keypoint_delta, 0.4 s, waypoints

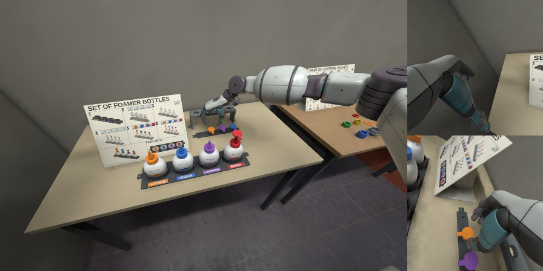R 51 485 621, 0 100 -1, -96 1 27, 48, tips 21 24 153, 34 92 155, 9 93 154. L -563 177 257, 0 100 -1, 84 -1 -54, 119, tips 21 14 152, 30 -130 154, 6 -130 154. Base. Head -14 44. Camera 577, 0 69 72, 100 0 0

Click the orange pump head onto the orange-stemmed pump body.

R496544502495500503504499501t500500500i500499500m500500500 L501499500499499500499499500 B500500500
